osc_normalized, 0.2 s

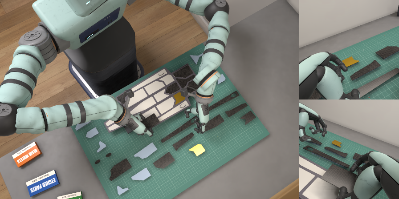R 560 -90 70, 6 50 -87, 99 -12 0, 23, tips 13 14 91, 14 63 92, 5 37 54. L 662 35 70, -12 -49 -87, -99 14 6, 28, tips 13 -11 90, 13 -68 92, 5 -37 62. Base. Camera 698 -192 1016, -21 17 -96, 63 77 0

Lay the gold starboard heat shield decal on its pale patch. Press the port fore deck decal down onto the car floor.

[-0.081, 0.072, -0.007, -0.002, -0.002, -0.014, 0.80, 0.000, 0.000, 0.000, 0.000, 0.000, 0.000, 0.000, 0.000, 0.000, 0.310, -0.112, -0.018, -0.006, -0.035, -0.011, 0.30, 0.000, 0.000, 0.000, 0.000, 0.000, 0.000, 0.000, 0.000, 0.000, 0.000, 0.000, 0.000]
